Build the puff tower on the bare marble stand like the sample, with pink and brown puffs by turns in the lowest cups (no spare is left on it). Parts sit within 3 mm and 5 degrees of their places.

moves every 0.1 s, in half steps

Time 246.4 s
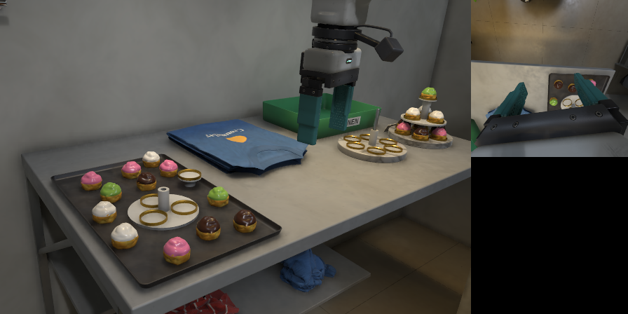C521 R542547404500600500438500422094e616458434

hold
B502498500
B507493500
B513487500
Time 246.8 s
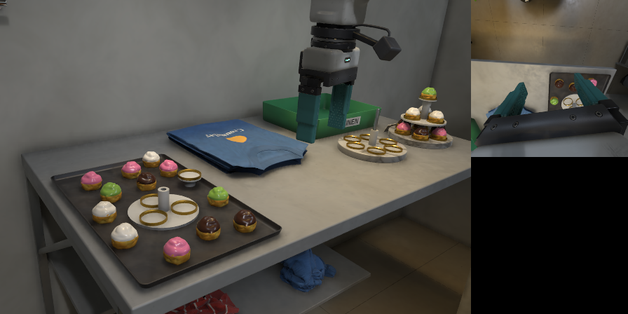C521 R541547406500600500438500422094e616458436

B519480500
B525474500
B529470501
B533466501
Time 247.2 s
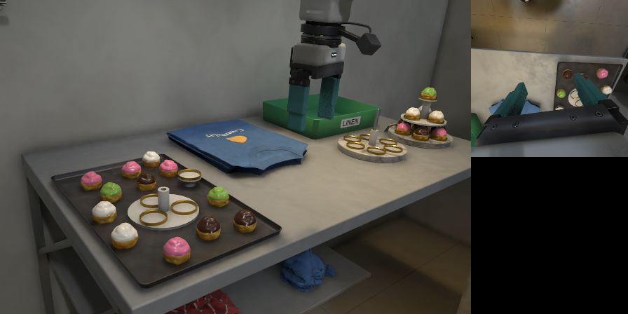C521 R540547423500600500438500422094e614458451

B536463500
B538461500
B538461500
B537462500
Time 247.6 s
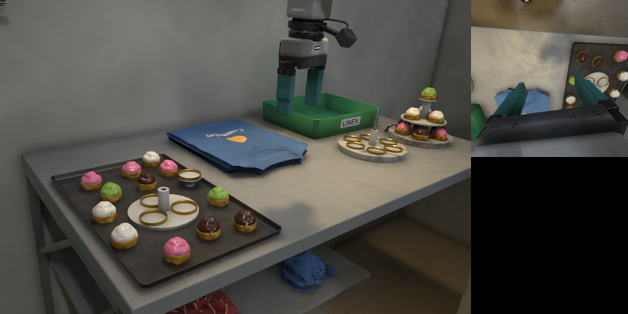C521 R537547447500600500438500422094e612458474

B535464500
B532467501
B528471501
B522477500
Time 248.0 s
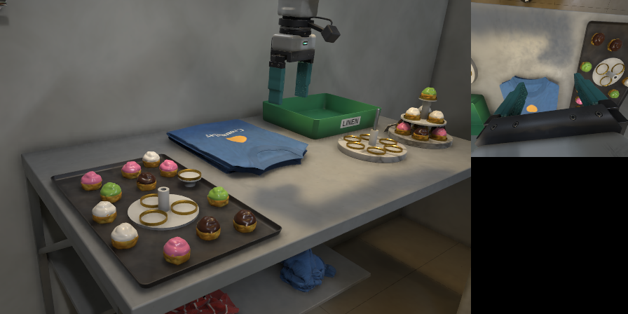C521 R535547466500600500438500422094e610458494

B517483500
B511489500
hold
hold
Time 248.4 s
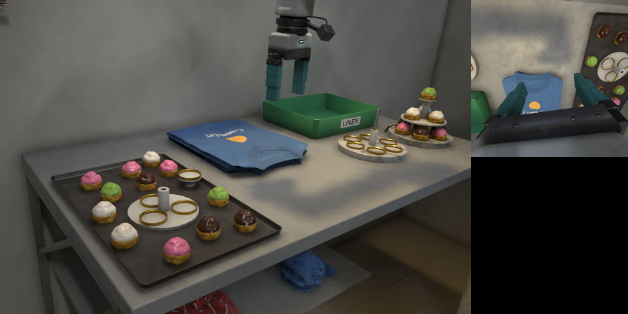C521 R535547471500600500438500422094e609458502

hold
hold
hold
hold
R479510502500500500460
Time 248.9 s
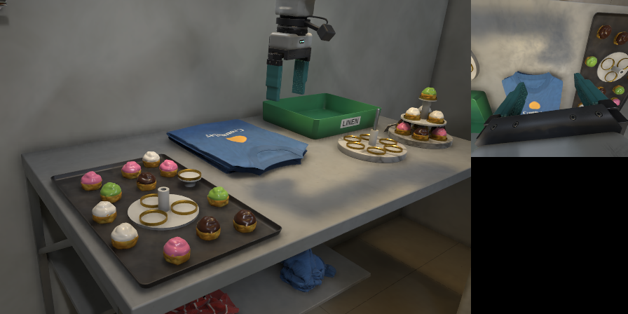C521 R535547471500600500438500422094e609458501

R455524504500500500460
R429538507500500500460
R414546509
R404550508e403546506
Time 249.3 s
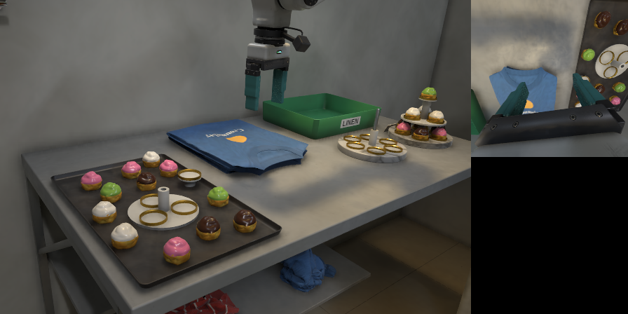C521 R521554472500600500438500422085e595466504

R402550510500500500466e404544500
R402550510e404542494
R404552510e412546488
R404552510501500502500e416546482
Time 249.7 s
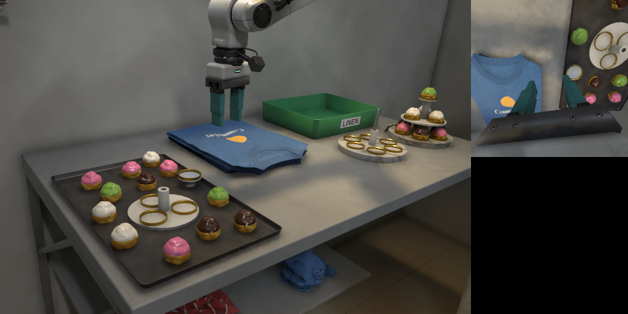C521 R500566474501600499438500422051e575475502

R404550510e411538477
R402552510
R402550510
R410554510
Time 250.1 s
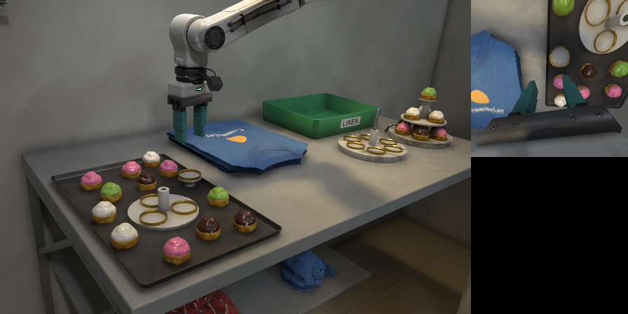C521 R479577476500600500438500422051e556484496

R421558509
R446552506
R474540503e471524477
R493520504
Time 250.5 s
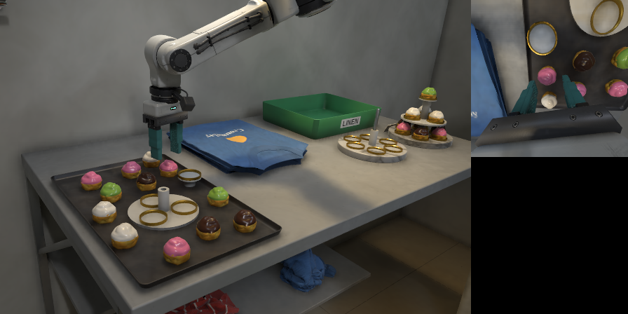C521 R468588477500600500438500422051e545492488

R498506501
hold
hold
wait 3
R502498501
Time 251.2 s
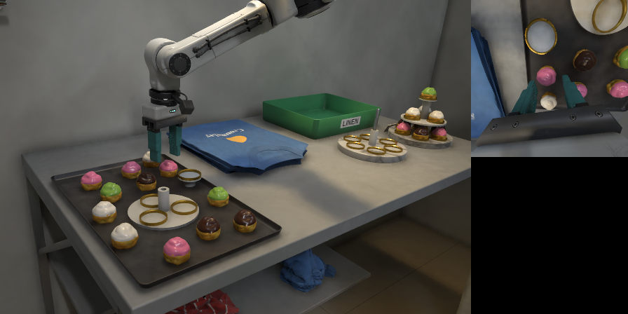C521 R467589477500600500438500422051e544493488

hold
R500498500
hold
hold
R506510502
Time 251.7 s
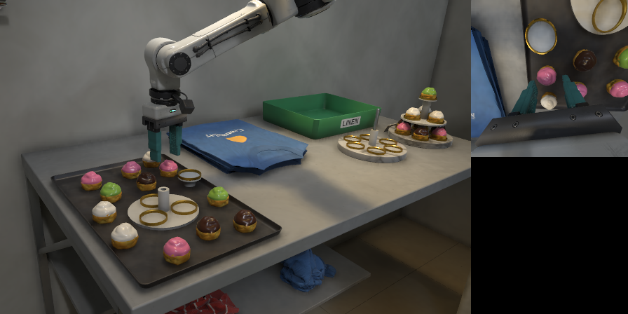C521 R467589477500600500438500422051e544492488

R512522503
R510530503
R504530501500500500497
R500524500
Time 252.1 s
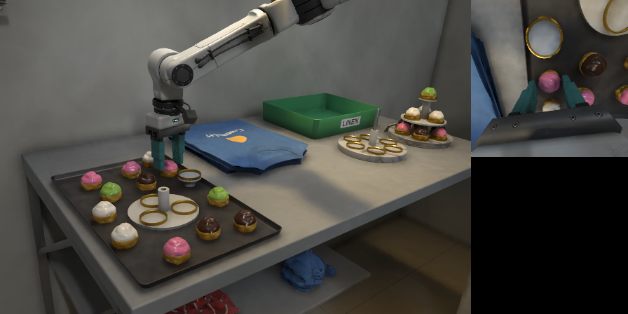C521 R469595477500600500438500422051e545496487

R500514500
R500506500500500500497
R501504498
R500500500500500500497
